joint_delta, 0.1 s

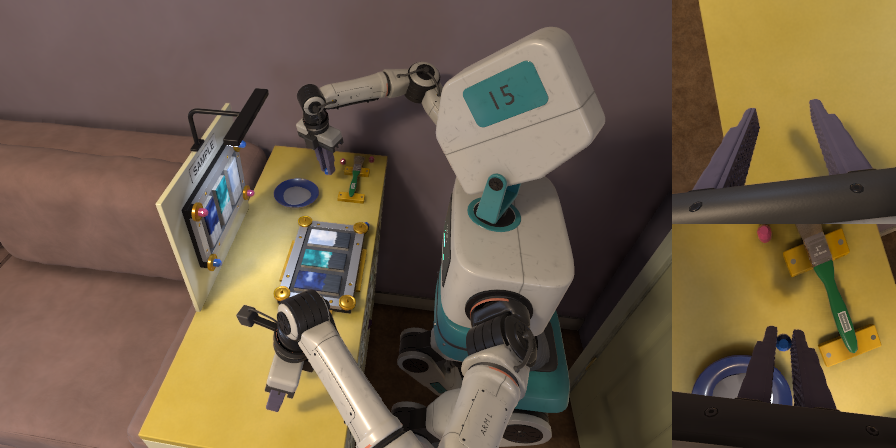R joints 125 45 -123 83 -73 99 -32, 487 -366 72, -11 -21 -97, -88 47 -1, 16. L joints 127 71 -107 117 -81 92 -134, 429 334 83, 24 1 -97, 4 -100 0, 56. Torso joints 219. Base. Camera 241 694 884, 15 -71 -69, -98 -20 0

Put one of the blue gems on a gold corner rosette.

R482439527496528500558484 B500500500
